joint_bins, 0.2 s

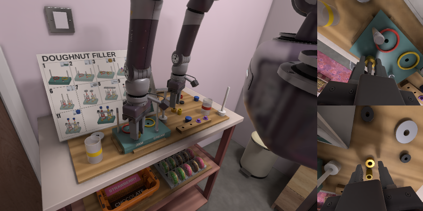R joints 16 57 41 69 2 13 -20, 427 -294 58, 0 1 -100, 4 -100 -1, 40. L joints -26 63 25 77 0 15 31, 424 11 73, 0 0 -100, 8 -100 0, 27. Torso joints 886. Base. Camera 148 371 438, 42 -76 -49, -85 -52 7

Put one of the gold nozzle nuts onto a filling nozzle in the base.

128 128 128 128 128 128 128 108 128 131 128 126 128 127 128 0 128 128 128 128
